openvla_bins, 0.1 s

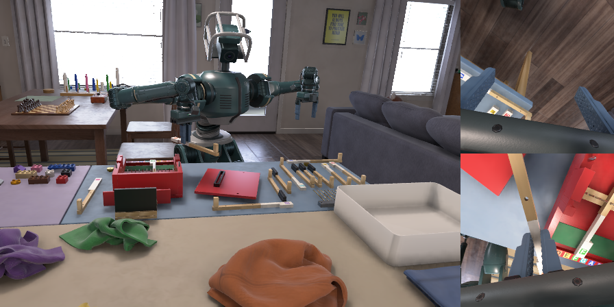R -174 -53 1370, -3 95 30, -71 19 -68, 12. L 375 -186 1742, -4 96 29, 80 -15 59, 110. Base. Camera 507, 4 -95 -30

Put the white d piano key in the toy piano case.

116 126 121 127 151 135 0 128 128 128 128 128 128 255 128 128 128
